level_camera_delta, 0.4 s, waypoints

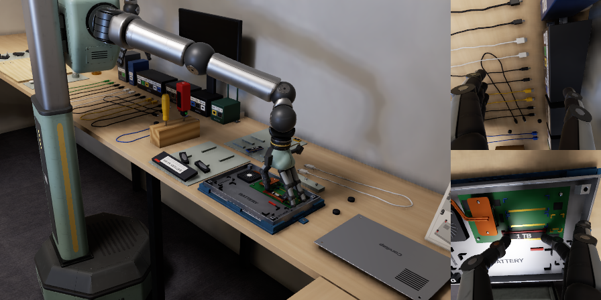R 172 709 1242, -1 100 0, 67 1 -74, 51, tips 0 -35 144, 23 89 140, 0 34 146, -23 86 141. L -430 568 2256, 0 100 0, 87 0 50, 126, tips 0 76 145, 23 -74 147, 0 -74 147, -23 -74 147. Base. Camera 1532, 1 42 91, 100 -2 0

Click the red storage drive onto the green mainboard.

R499511502500501500485t500500500i500504496m500495499r500500500 L500500501500501500500 B500500500
